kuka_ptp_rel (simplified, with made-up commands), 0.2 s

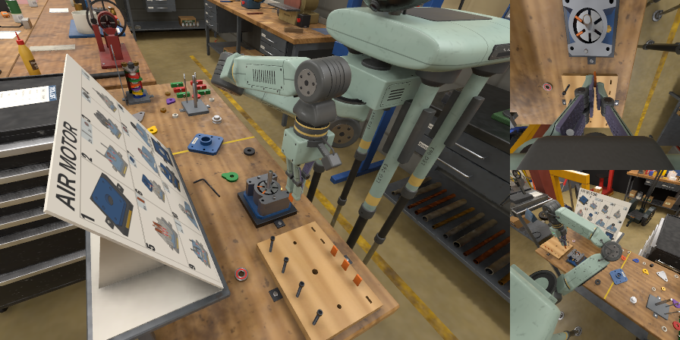R joints 34 108 -59 121 -57 105 7, 511 182 125, 0 1 -100, -100 1 0, 3. Torso joints 613. Base. Camera 812 504 524, -39 -66 -64, -89 46 7

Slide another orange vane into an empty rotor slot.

PTP_REL {A1 6.78, A2 -0.27, A3 0.96, A4 1.78, A5 0.84, A6 -0.08, A7 -4.83}
GRIP(0.0)
SET_torso({t1 2.0})
